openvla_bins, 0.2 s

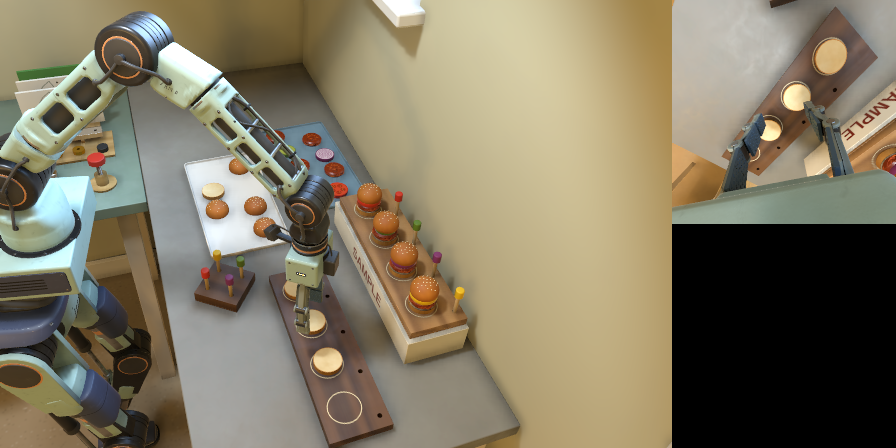R -51 167 1182, -3 73 69, 29 -65 70, 70. Base. Camera 1044, 4 -73 -69

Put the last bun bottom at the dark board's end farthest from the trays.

109 102 148 129 130 130 129 128 128 128
